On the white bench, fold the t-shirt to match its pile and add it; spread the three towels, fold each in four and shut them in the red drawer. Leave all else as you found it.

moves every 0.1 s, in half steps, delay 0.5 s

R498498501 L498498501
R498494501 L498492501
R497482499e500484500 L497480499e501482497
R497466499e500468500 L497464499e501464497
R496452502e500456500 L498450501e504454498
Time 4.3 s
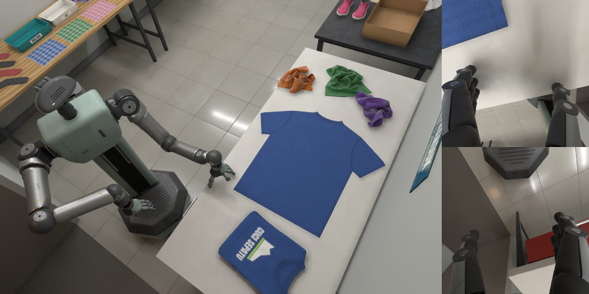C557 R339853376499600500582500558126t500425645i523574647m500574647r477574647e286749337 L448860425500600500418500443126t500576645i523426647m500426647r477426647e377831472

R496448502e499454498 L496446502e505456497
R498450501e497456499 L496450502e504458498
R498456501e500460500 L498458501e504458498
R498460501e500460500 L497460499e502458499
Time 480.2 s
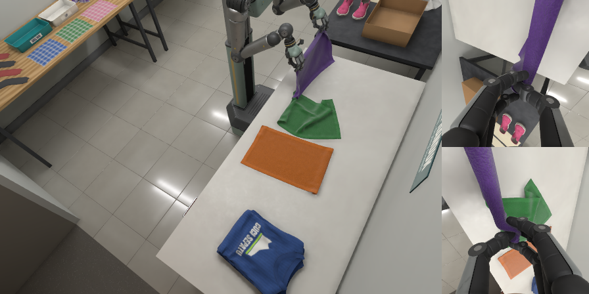C557 R570806567532590470569456442002t500491642i523494644m500510648r477493642e484807611 L621805648545587483421548539000t500506643i523512640m500488649r477502643e559807720

R498448501e509458499 L499448503e500458493
R498454501e504458499 L498454501e502458499
R497464499e497460499 L499462503e502458506
R498474501e489460502 L499474503e502460513
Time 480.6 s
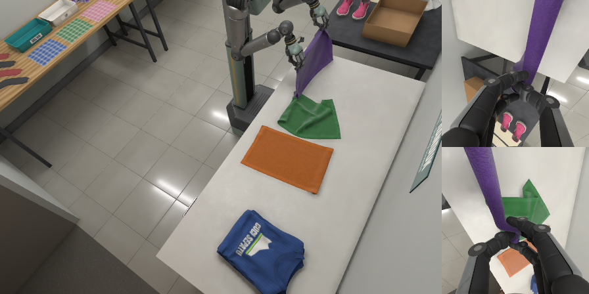C557 R570798567532590470569456442002t500491642i523494644m500510648r477493641e484801611 L621797648545587483421548539000t500506643i523512640m500488649r477502643e559801719

Le501478512
hold
hold
hold
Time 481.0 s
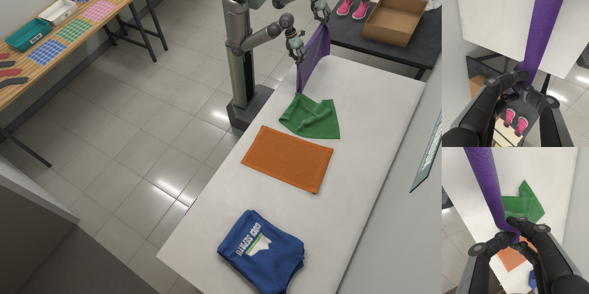C557 R570788567532590470569456442002t500491642i523494644m500510648r477493641e485792611 L621788648545587482421548539000t500506643i523512640m500488649r477502643e559792719

hold
hold
hold
hold
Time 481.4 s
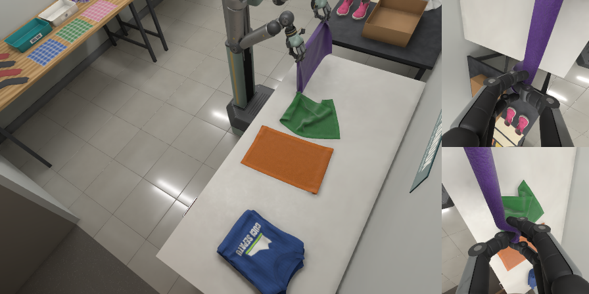C557 R570788567532590470569456442002t500491642i523494644m500510648r477493641e484789611 L621788648545587482422548539000t500506643i523512640m500488649r477502643e559789720

hold
hold
hold
hold
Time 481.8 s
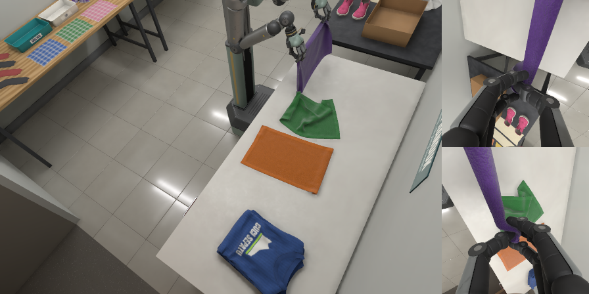C557 R570788567532590470569456442002t500491642i523494644m500510648r477493641e484789611 L621788648545587482421548539000t500506643i523512640m500488649r477502643e559789720

hold
hold
hold
hold
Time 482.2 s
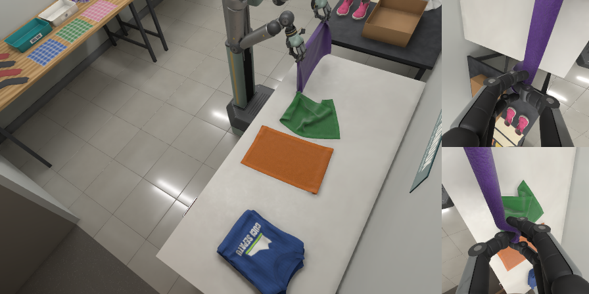C557 R570788567532590470569456442002t500491642i523494644m500510648r477493641e484789611 L621788648545587482421548539000t500506643i523512640m500488649r477502643e559789720

hold
hold
hold
hold
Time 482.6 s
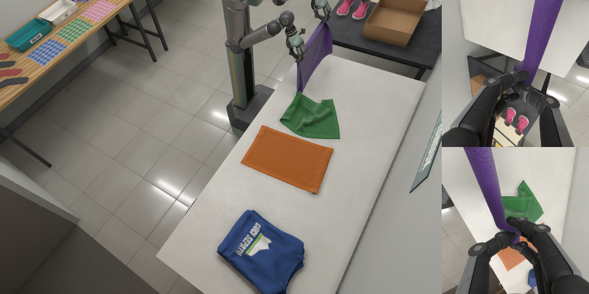C557 R570788567532590470569456442002t500491642i523494644m500510648r477493641e484789611 L621788648545587482421548539000t500506643i523512640m500488649r477502643e559789720

hold
hold
hold
hold
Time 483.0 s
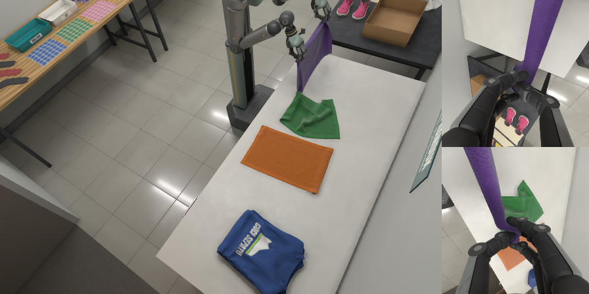C557 R570788567532590470569456442002t500491642i523494644m500510648r477493641e484789611 L621788648545587482421548539000t500506643i523512640m500488649r477502643e559789720

hold
hold
R505496489 L506496491499500498500
R513494477499500498500 L515494478
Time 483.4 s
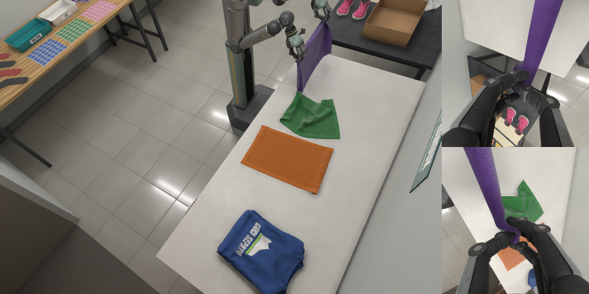C557 R570788567532590470569456442002t500491642i523494644m500510648r477493641e484789611 L621788648545587482421548539000t500506643i523512640m500488649r477502643e559789720

R522492464496500498500 L523492466498502497500
R527490458495498496500 L529490457496504498500
R536488452496498493500 L535488451496504498500
R541488449496500493500 L542488448495504496500
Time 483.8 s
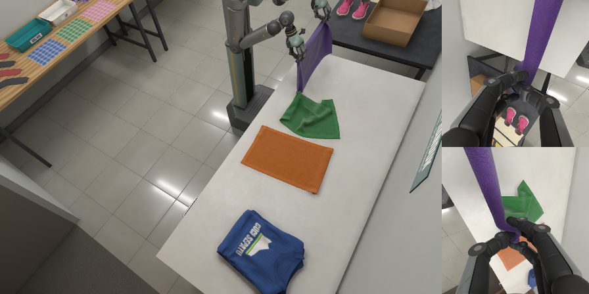C557 R571788567532590470569456442002t500491642i523494644m500510648r477493641e485789611 L622787647546587482422549538000t500506643i523512640m500488649r477502643e560789719

R547488447494500494500 L548490446494506494500
R555488445493498493500 L555490445494506494500
R562492445492498491500 L563492444494506494500
R567494449494498492500 L568494448494504494500
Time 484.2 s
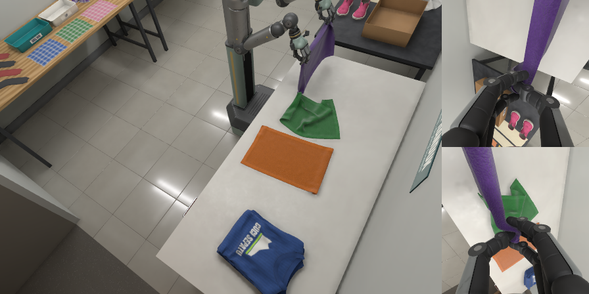C557 R579786556535588468568452444002t500491642i523494644m500510648r477493641e493789608 L629786637547586479423551539000t500506643i523512640m500488649r477502643e567789712

R569496452494496492500 L573496451494504494500
R572498457496492491500 L574498456497504495500
R574498463497492492500 L576498462497504495500
R574498470497492492500 L574498468497502495500
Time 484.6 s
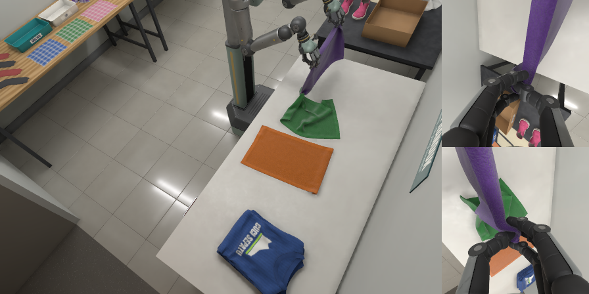C557 R591784544540584464566446447002t500491642i523494644m500510648r477493641e502788601 L642784624549583474427555540000t500506643i523512640m500488649r477502643e576787704

R570500475496492493500 L573498473497502495500
R566502480498492494500 L568500479497502495500
R559500485498494494500 L561500486497502495500
R552500492498494494500 L553500489498502497500
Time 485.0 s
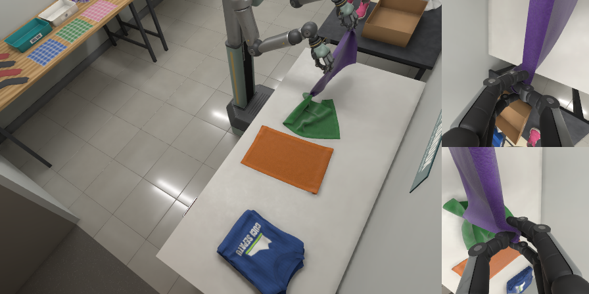C557 R606784535545582464565442451002t500491642i523494644m500510648r477493641e514784596 L656784616550582471429558540000t500506643i523512640m500488649r477502643e588782698

R540502495 L543500493
R531502496498496497500 L533500495499502498500
R517498496 L518500498
R503498501
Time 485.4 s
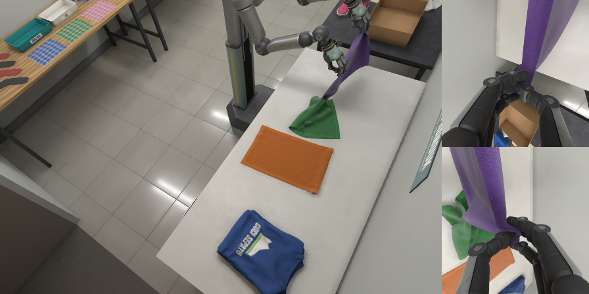C557 R621785530550579465565439455002t500491642i523495644m500510648r477493641e523780592 L671785610552580469431560540000t500506643i523512640m500488649r477502643e597777695

R497498502500500500500 L498496504
hold
hold
hold
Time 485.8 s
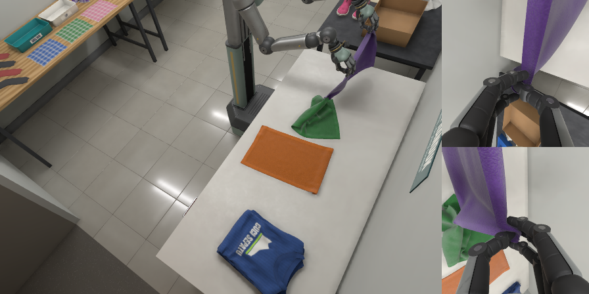C557 R628785528553578466565437457002t500491642i523495644m500511648r477493641e527778590 L679785608552579468432561540000t500506643i523512640m500488649r477502643e601775694

hold
hold
hold
hold
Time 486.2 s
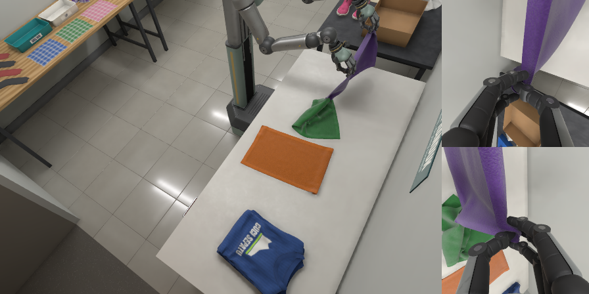C557 R628785529553578466565437457002t500491642i523495644m500511648r477493641e527778590 L679785609552579468432561540000t500506643i523512640m500488649r477502643e601775694

hold
hold
hold
hold
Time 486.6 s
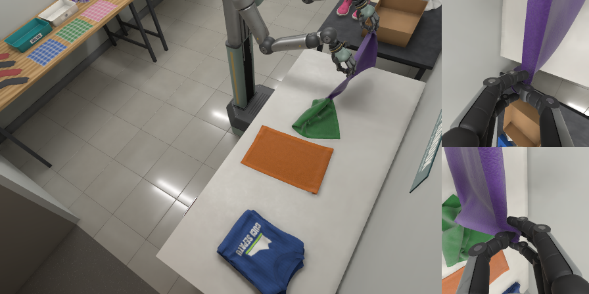C557 R628785528552578466565437457002t500491642i523495644m500511648r477493641e527778590 L679785609552579468432561540000t500506643i523512640m500488649r477502643e601775694

hold
hold
hold
hold
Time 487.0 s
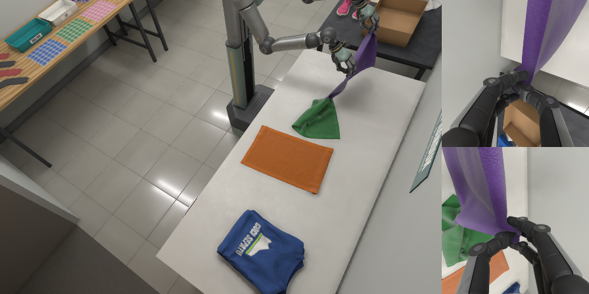C557 R628785528552578466565437457002t500491642i523495644m500511648r477493641e527778590 L679785609552579468432561540000t500506643i523512640m500488649r477502643e601775694

hold
hold
hold
hold
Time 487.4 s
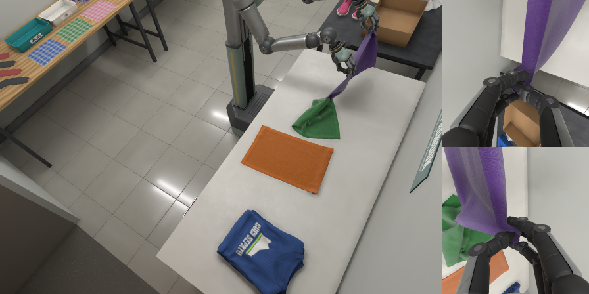C557 R628785528552578466565437457002t500491642i523495644m500511648r477493641e527778590 L679785609552579468432561540000t500506643i523512640m500488649r477502643e601775694

hold
hold
hold
hold
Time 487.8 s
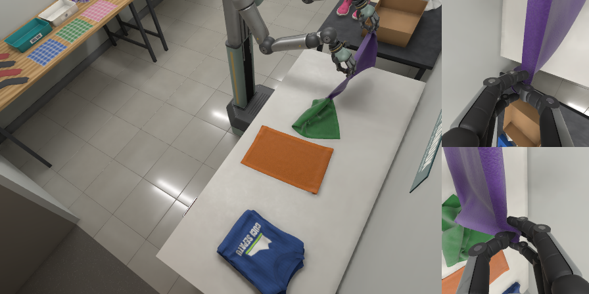C557 R628785528552578466565437457002t500491642i523495644m500511648r477493641e527778590 L679785609552579468432561540000t500506643i523512640m500488649r477502643e601775694

R493510504 L493512504
R487522506501500502500 L489524505
R482530509502500503500 L486532507500502500500
R481532510502502503500 L484534508
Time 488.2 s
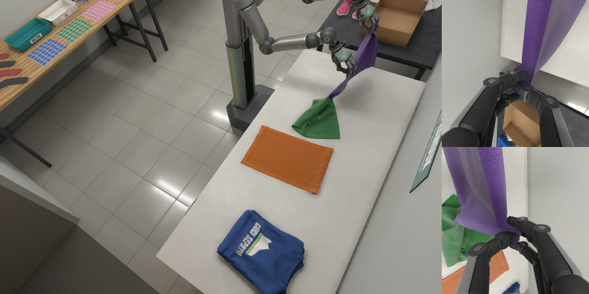C557 R628785528552578466565437457002t500491642i523495644m500511648r477493641e527778590 L679785609552579468432561540000t500506643i523512640m500488649r477502643e601775694

R477534513502502503500 L480536513500502500500e500506529
R474536515502500503500 L477536515
R469536518502500503500 L473538518503504501500
R465538523502500503500 L468538521
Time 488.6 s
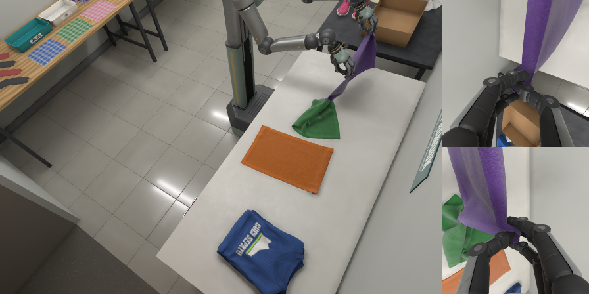C557 R626790529551579467566439457002t500491642i523495644m500511648r477493641e525779592 L677789609552579468432561541000t500506643i523512640m500488649r477502643e600776697

R460536526502500503500 L462536525502502503500
R453538531502500503500 L453540531502502503500
R449538531502500503500 L448538534502502503500
R447538533503500505500 L446540538502502503500
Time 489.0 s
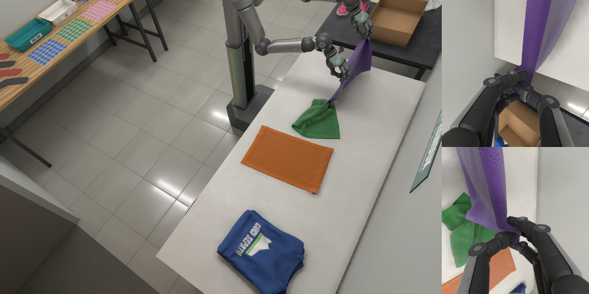C557 R621798533549581467567441455002t500491642i523495644m500511648r477493641e519782594 L673798612551579468433561542000t500506643i523512640m500488649r477502643e599778704

R447540535503500505500 L448542537502502503500
R447544535503500505500 L448544537505502504500
R448546534503500505500 L448544534505500504500
R448546534503500505500 L448548534504500507500
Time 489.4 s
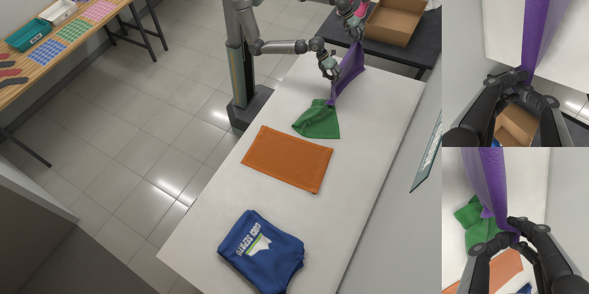C557 R610808540547583469569444454002t500491642i523495644m500511648r477493641e509786600 L662808619549581468432558544000t500506643i523512640m500488649r477502643e593782713

R448548534503500505500 L448548534504502507500
R446548534 L447548535504502507500
R447546533502500503500 L448546537503500505500
R447546535503500505500 L447546535503500505500e493492543
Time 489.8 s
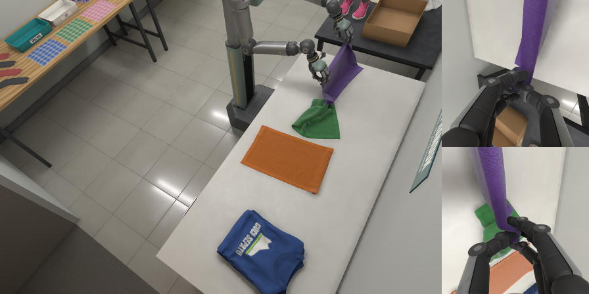C557 R601816546544585471570447453002t500491642i523495644m500511648r477493641e498789606 L652816626547583470431556546000t500506643i523512640m500488649r477502643e588783723

R448544534505500504500 L449546536504500507500e493490540
R450542533505500504500 L451542535504502507500e492492534
R448542534503500505500 L448542534504502507500
R449540531503498505500 L450540533504500507500
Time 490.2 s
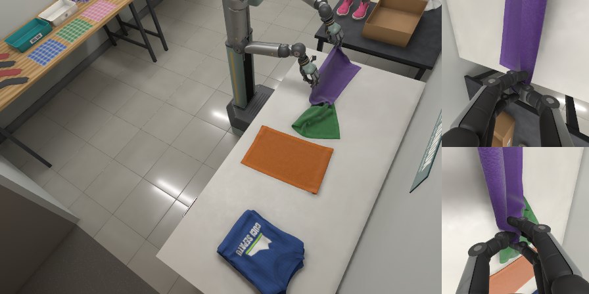C557 R588828555541587473572451451002t500491642i523495644m500511648r477493641e486789611 L640829634542586472428551548000t500506643i523512640m500488649r477502643e584783733

R452536532503498505500 L450538533503500508500
R452536532503500505500 L452536532503500508500
R455532530503500505500 L456532531504500507500
R458530528503500505500e465488509 L459530529503502505500
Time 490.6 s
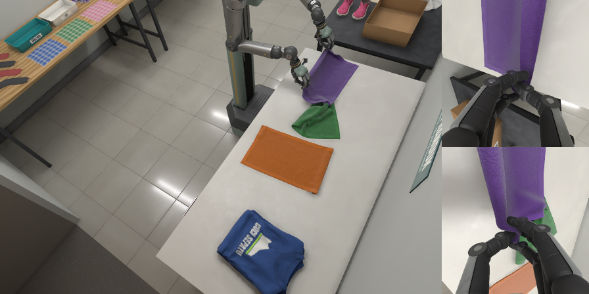C557 R579837561538589475573454450002t500491642i523495644m500510648r477493641e475788617 L630837640538589474427546550000t500506643i523512640m500488649r477502643e583780742

R459528525503500505500e467488508 L460528526503502505500
R459526525 L460528526503500505500
R463524524502498503500 L463524524503500505500
R467522522502498503500 L468522524503500505500
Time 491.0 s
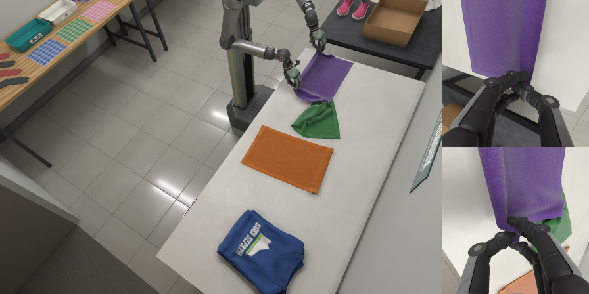C557 R568845568535591478575458449002t500491642i523495644m500510648r477493641e467786621 L620845647534591477424541551000t500506643i523512640m500488649r477503643e580779747

R470520520502500503500 L470518520
R475516517502500503500 L475514517502500503500
R484508508 L485508510
R492502503
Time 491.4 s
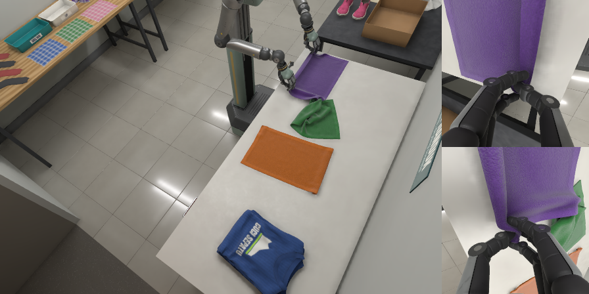C557 R560851573533592479577461449002t500491642i523495644m500510648r477493641e460783623 L612851652530593478423537552000t500506643i523512640m500488649r477503643e579777752

L498500501
hold
hold
R500500500t500514493i500496498m500486494r500502501 L498502501t500485491i500497501m500518492r500501499
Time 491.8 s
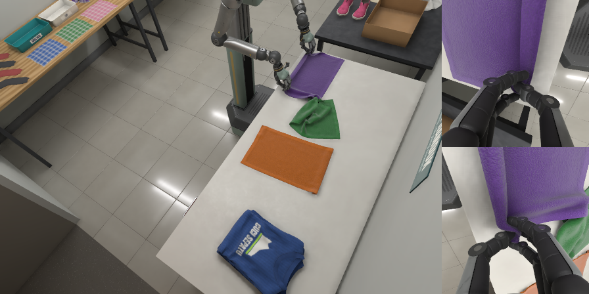C557 R555854577531593481577463448002t500491642i523495644m500510648r477493641e457781624 L607855656528594480422535553000t500506643i523512640m500488649r477503643e578777754

R498504501t500500499i500512502m500499497r500516504 L498504501t500500498i500484505m500504496r500488503
R497506499t500482502i500529503m500514499r500526505 L498504501t500520502i500465507m500488498r500477504
R497504499t500474503i500532502m500520499r500531504 L498502501t500525503i500463505m500481498r500472504
R498504501t500473503i500527501m500522499r500529502 L497502502t500530502i500472502m500479498r500478502
R498504501t500484501i500518500m500514500r500518501 L497502502t500526500i500483500m500486499r500482500
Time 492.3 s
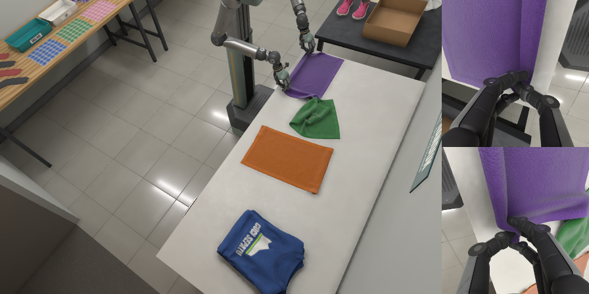C557 R555855577531593481577463448002t500491642i523495644m500511648r477493642e457781624 L607855656528594480422534553001t500506643i523511641m500488649r477502643e578777754

R496502501t500493500m500506500r500511500 L497502502t500514500i500490500m500494500
R496502501499500503500i500504500 L498502504t500506500
R496502501
R496500501 L498502504t500501500
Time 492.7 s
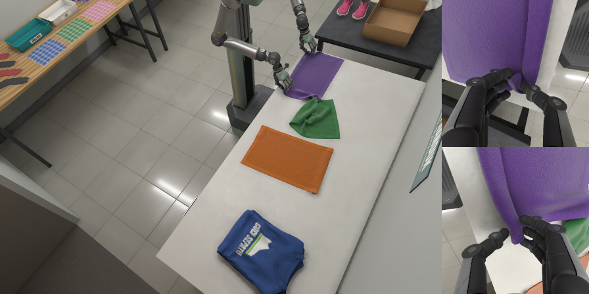C557 R555856577531593481577463448038t500472645i523524647m500527647r477522646e457781624 L607856656528594480422534553035t500525645i523477647m500473647r477478647e578776754

R494500502 L496502505502498499500t500500501
R492498503 L497500509503498501500
R485496503501500502500 L495498518t500500501
R478494503502500503500 L492496524501500502500
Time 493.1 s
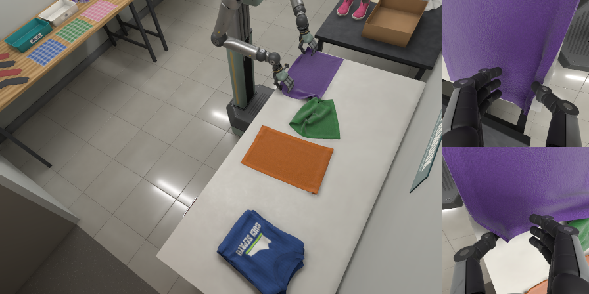C557 R554857576530593480578464449051t500465645i523533647m500534647r477533646e457781623 L607857656528594480422534553053t500537645i523468647m500467647r477467646e578776754

R473492503502500503500 L491494530501500502500
R472490504502500503500 L489492531501500502500
R477490501502500503500 L491488523501500502500
R484486498502500503500 L496484515501500502500t500499500
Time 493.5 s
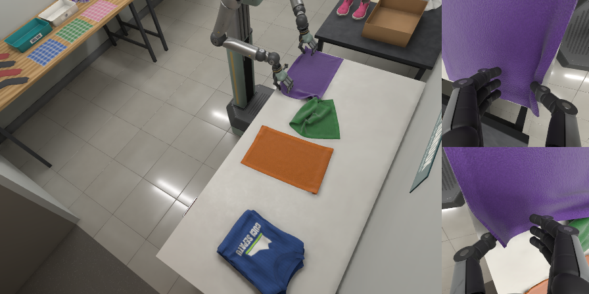C557 R552856577529594481578465448051t500465645i523533647m500534647r477533646e456781624 L606856659527594481422533552051t500535645i523468647m500467647r477467646e577776755

R491476497 L497476507e493498507
R495466496 L498466501e491500504
R495456496 L499458498e479504502
R495454496 L499456498e470506498
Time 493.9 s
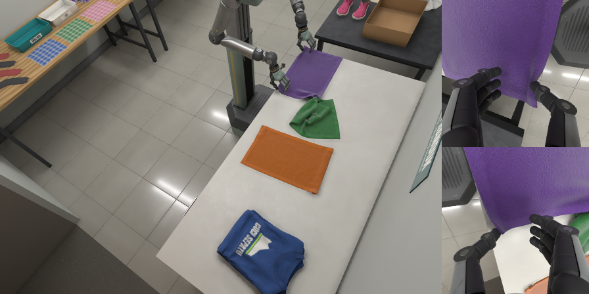C557 R547854577527595483579468448051t500465645i523533647m500534647r477533646e453779627 L604855665526595482421531553052t500536645i523468647m500467647r477467646e575774760

R499458491 L503460498e470510494
R506464484 L509464492499500498500
R517466475499500498500 L518466483
R525470465 L527468475499500498500
